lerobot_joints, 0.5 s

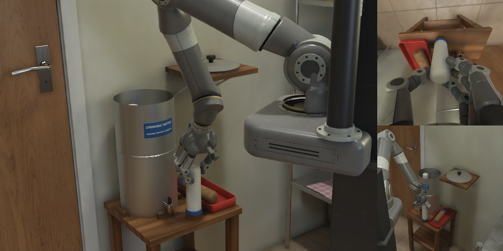R joints -17 57 -34 131 -33 -32 -10, 492 -155 670, 31 -17 -94, 50 87 0, 43, tips 0 -33 175, 30 21 178, 0 33 178, -30 12 177. Torso joints 707. Base. Camera -351 1169 1356, 51 -80 -32, -84 -53 -3
{"j1.pos": -17.2, "j2.pos": 56.9, "j3.pos": -34.3, "j4.pos": 130.5, "j5.pos": -32.7, "j6.pos": -32.1, "j7.pos": -9.8, "grip.pos": 28, "thumb_x.pos": 0.0, "thumb_y.pos": -32.9, "thumb_z.pos": 175.3, "index_x.pos": 30.3, "index_y.pos": 21.1, "index_z.pos": 178.2, "middle_x.pos": 0.0, "middle_y.pos": 32.9, "middle_z.pos": 178.1, "ring_x.pos": -30.3, "ring_y.pos": 11.6, "ring_z.pos": 177.2, "t1.pos": 707.4, "forward.pos": 0.0, "left.pos": 0.0, "turn_left.pos": 0.0}

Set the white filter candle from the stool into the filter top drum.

{"j1.pos": -17.6, "j2.pos": 53.5, "j3.pos": -34.9, "j4.pos": 131.7, "j5.pos": -35.3, "j6.pos": -29.2, "j7.pos": -9.6, "grip.pos": 18, "thumb_x.pos": 0.0, "thumb_y.pos": -9.2, "thumb_z.pos": 167.4, "index_x.pos": 30.3, "index_y.pos": 6.1, "index_z.pos": 173.2, "middle_x.pos": 0.0, "middle_y.pos": 18.1, "middle_z.pos": 174.1, "ring_x.pos": -30.3, "ring_y.pos": 2.1, "ring_z.pos": 173.4, "t1.pos": 707.6, "forward.pos": -0.1, "left.pos": 0.0, "turn_left.pos": 0.0}
